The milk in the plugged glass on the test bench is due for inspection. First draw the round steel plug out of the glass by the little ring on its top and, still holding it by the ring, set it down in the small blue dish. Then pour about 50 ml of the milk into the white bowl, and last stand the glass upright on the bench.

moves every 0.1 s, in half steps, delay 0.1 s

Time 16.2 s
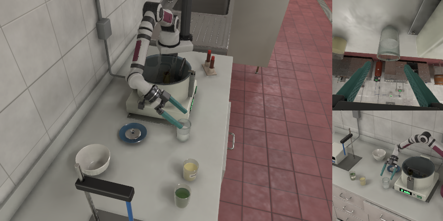C542 R520675431575563480526500597080

R498526499
R506540499
R514550497
R517554496
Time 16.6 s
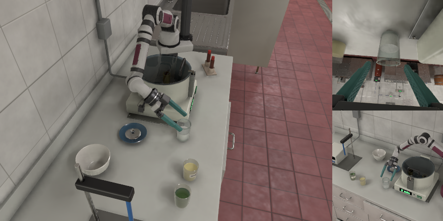C542 R520680431575563480526500597080

R516552496
R512540497
R508528498
R506514499
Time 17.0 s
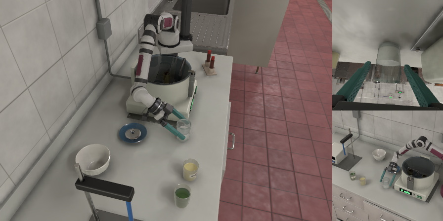C542 R523691430576562480526500597080

hold
hold
R498500500500500500460
R498500500500500500460
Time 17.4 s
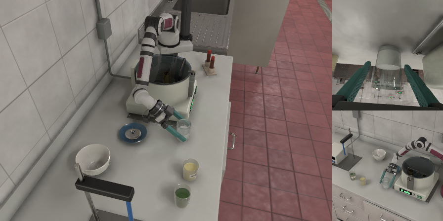C542 R524692430575563480526500597080

R500500500500500500460
R500500500500500500460
R500500500500500500490
R500500500500500500490
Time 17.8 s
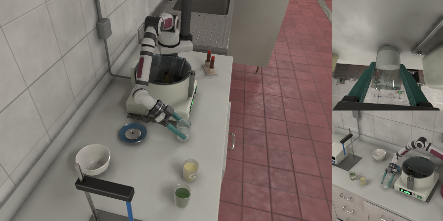C542 R524692430575562480526500597056

R500500500500500500490
hold
hold
hold
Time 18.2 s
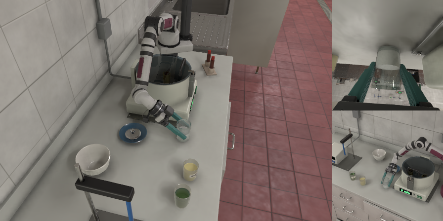C542 R524692430575562480526500597056

hold
R497486497500502500500
R487472491500506500500
R467470477500514500500
